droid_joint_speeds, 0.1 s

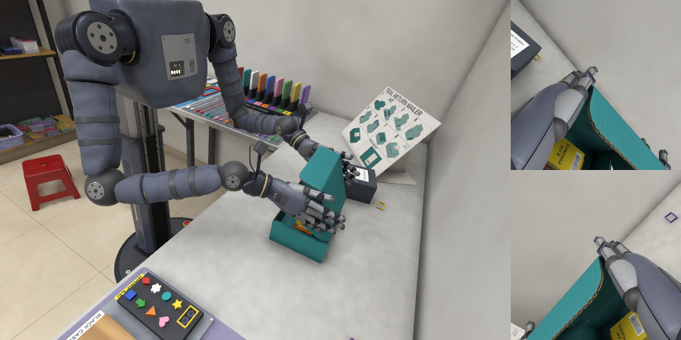R joints 17 19 -30 101 12 -29 108, 616 -36 1019, 44 89 -12, 87 -45 -20, 28, tips 58 104 74, 27 143 97, 4 150 106, -18 145 98, -40 123 85. L joints 11 13 -23 106 6 -37 108, 607 54 1018, 53 -84 -14, -80 -55 25, 30, tips 58 -104 74, 27 -143 97, 5 -154 102, -17 -145 97, -39 -124 84. Torso joints 778. Base. Camera 709 -592 1414, -38 74 -56, 85 52 12

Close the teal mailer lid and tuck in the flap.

[-0.33, -0.04, 0.05, -0.14, -0.26, 0.70, -0.13, 0.71, 0.000, 0.000, 0.000, 0.000, 0.000, 0.000, 0.000, 0.000, 0.000, 0.000, 0.000, 0.000, 0.000, 0.000, 0.000, -0.30, 0.01, -0.01, -0.01, -0.19, 0.44, -0.07, 0.70, -0.006, -0.001, 0.011, 0.000, 0.000, 0.000, 0.000, 0.000, 0.000, 0.000, 0.000, 0.000, 0.000, 0.000, 0.000, 0.000, 0.000, 0.000, 0.00]
